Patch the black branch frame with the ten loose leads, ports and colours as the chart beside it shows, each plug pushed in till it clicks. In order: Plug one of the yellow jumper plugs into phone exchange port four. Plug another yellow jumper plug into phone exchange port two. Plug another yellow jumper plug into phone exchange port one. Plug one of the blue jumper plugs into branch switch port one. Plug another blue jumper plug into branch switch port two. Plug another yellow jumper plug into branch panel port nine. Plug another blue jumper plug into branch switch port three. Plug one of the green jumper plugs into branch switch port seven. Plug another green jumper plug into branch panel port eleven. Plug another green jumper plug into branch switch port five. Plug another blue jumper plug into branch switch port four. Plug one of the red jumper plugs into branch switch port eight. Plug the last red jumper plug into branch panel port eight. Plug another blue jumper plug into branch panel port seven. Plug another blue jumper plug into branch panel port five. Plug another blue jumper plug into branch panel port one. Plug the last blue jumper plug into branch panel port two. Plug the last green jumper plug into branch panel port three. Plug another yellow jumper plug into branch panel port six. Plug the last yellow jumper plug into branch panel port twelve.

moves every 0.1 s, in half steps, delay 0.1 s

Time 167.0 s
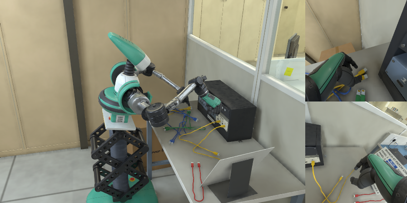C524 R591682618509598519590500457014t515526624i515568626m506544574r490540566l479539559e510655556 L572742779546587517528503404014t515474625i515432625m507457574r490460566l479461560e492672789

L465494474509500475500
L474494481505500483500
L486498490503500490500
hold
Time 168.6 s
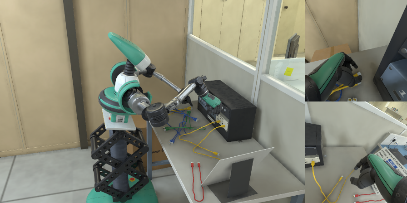C524 R591682618509598519590500457014t515526624i515568626m506544574r490540566l479539559e510655556 L580746786550585518528504404014t515474625i515432625m507457574r490460566l479461560e494674787

L501522502
L498514501
L498508499
hold
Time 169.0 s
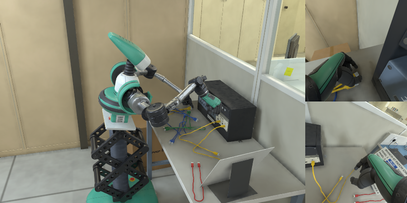C524 R591682618509598519590500457014t515526624i515568626m506544574r490540566l479539559e510655556 L581751787548586517528504404014t515474625i515432625m507457574r490460566l479461560e496676786

hold
hold
L497498505
L491498510e494490507
L487498517
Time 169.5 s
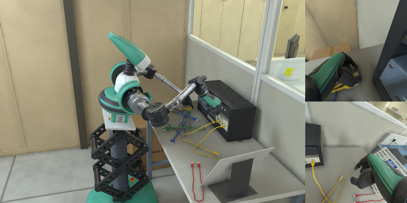C524 R591682618509598519590500457014t515526624i515568626m506544574r490540566l479539559e510655556 L581751787548586517528504404014t515474625i515432625m507457574r490460566l479461560e495676786

L484498521
L481500524
L481500524
L485500517
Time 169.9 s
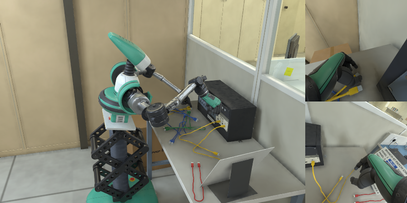C524 R591682618509598519590500457014t515526624i515568626m506544574r490540566l479539559e510655556 L578751791548586518528504404014t515474625i515432625m507457574r490460566l479461560e492674788

L489498512
L494498507
hold
hold
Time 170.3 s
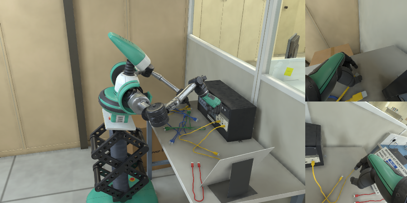C524 R591682618509598519590500457014t515526624i515568626m506544574r490540566l479539559e510655556 L576751794548586517528504404014t515474625i515432625m507457574r490460566l479461560e490674790

hold
L501488498
L500474494
L492466481499500496500
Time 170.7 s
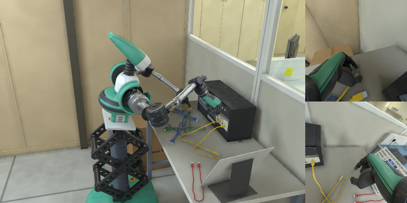C524 R591682618509598519590500457014t515526624i515568626m506544574r490540566l479539559e510655556 L576750794548586517528504404014t515474625i515432625m507457574r490460566l479461560e490674790

L482468466500500492500
L473476454503500488500
L469482444505500487500
L466486439505500487500
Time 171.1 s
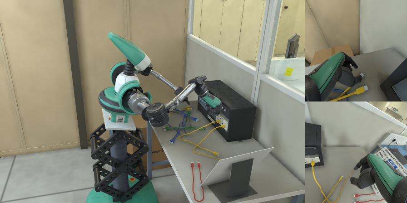C524 R591682618509598519590500457014t515526624i515568626m506544574r490540566l479539559e510655556 L573744788553583518528503404014t515474625i515432625m507457574r490460566l479461560e487672792

L466488439504500486500
L471490451503500488500
L478492465502500492500
L489496480501500496500
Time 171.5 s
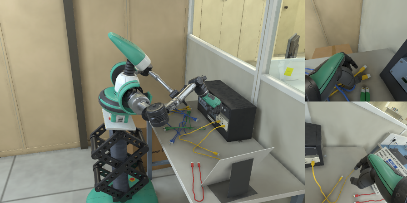C524 R591682618509598519590500457014t515526624i515568626m506544574r490540566l479539559e510655556 L566741776560577520528503404014t515474625i515432625m507457574r490460566l479461560e487673792

hold
hold
hold
L508506502t500497499i501503499
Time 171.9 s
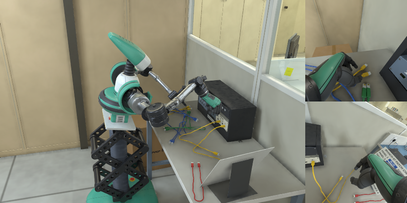C524 R591682618509598519590500457014t515526624i515568626m506544574r490540566l479539559e510655556 L565740774562576521528503404014t515474625i515432625m507457574r490460566l479461560e487673792

L517514505t500493498i501507498m500500498r500499498l500500498
L529524510t500498500i500501500m499500500r500499500l499500500
L536532512t500496499i500503499m500500499r500500499l500500499
L532536511t500493499i500506499m500500497r500500497l500500498
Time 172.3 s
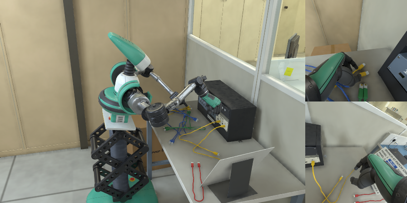C524 R591682618509598519590500456014t515526624i515568626m506544574r490540566l479539559e510655556 L569744775562576521528503404008t515470624i516436625m506457573r490459565l479461559e489674791

L523534508t499500501i499499501m500500501r500500501l500500501
L513526505t499500501i499499501
L505518503t500500501i500500501
L502508501t500496500i500504500
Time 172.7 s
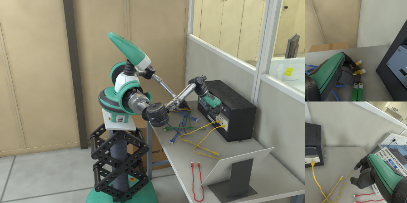C524 R591682618509598519590500457014t515526624i515568626m506544574r490540566l479539559e510655556 L574751777561576521528503404006t515468624i515437625m506457574r490460566l478461560e493677788

L500502500t500496500
L499500502t500498500i500499500
L499502502t501492498i501508498m500500499r500500499l501500499
L499504502t502484494i503516494m500500497r500500497l501500497
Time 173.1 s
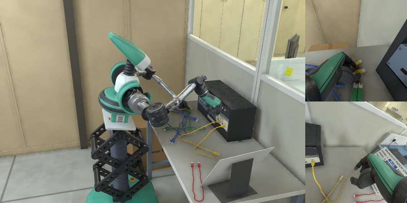C524 R591682618509598519590500457014t515526624i515568626m506544574r490540566l479539559e510655556 L574751777562576521528503404003t515465625i515438625m506457574r490459566l478461560e493678787

Lt502477490i504523490
Lt502478491i504522491m500500497r500500497l501500497
L500502500t502478491m500500497r500500497l501500497
Lm500500497
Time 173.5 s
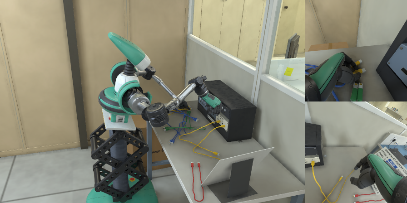C524 R591682618509598519590500457014t515526624i515568626m506544574r490540566l479539559e510655556 L574752777562576521528503404000t516463624i516440625m506456571r490460563l479461557e493678787

Lm500500497r500500497l500500498
Li502522491m500500497r499500497l500500498
L494494498
L488486497t502478491m500500497r500499497l500499498
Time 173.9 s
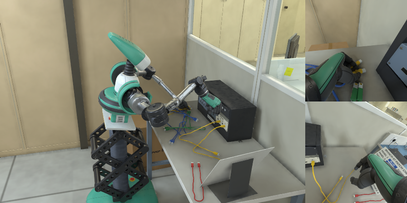C524 R591682618509598519590500457014t515526624i515568626m506544574r490540566l479539559e510655556 L574752777562576521528503404000t516463624i517440625m506456567r490460559l479461554e493678787

L479470493
L472454487501502498500
L466434481502504494500m500499498r499499499l500499499e474468522
L461416473501506490500
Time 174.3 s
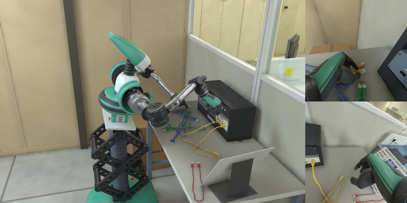C524 R591682618509598519590500457014t515526624i515568626m506544574r490540566l479539559e510655556 L569745775562576520527503404000t515463624i516440625m506456565r490459557l479460552e490676790

L463398468500508485500
L466388464501512482500r500498499l500499499
L469380461501512480500
L473378460501512480500
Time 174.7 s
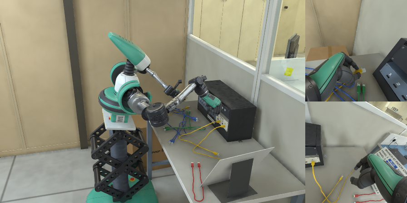C524 R591682618509598519590501457014t515526624i515568626m506544574r490540566l479539559e510655556 L562723768572568516521501402000t515463624i516440625m506455563r490457556l478459551e482668795

L500380461501512480500
L529382462501514480500e507462496
L543376462501514480500e517458492
L538366465500514477500e510458492
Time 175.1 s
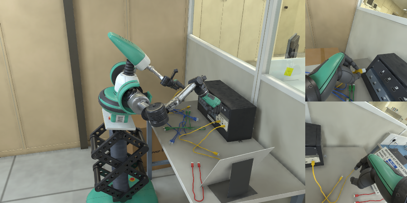C524 R591682618509598519590500456014t515526624i515568626m506544574r490540566l479539559e510655556 L564698760582557509512499401000t515463624i516440625m506455563r490457556l478458550e479662797

L525354467499514479500e502456494
L512344468497514479500e495456497
L497336470497514479500e488452499
L484338473498512477500e482452497
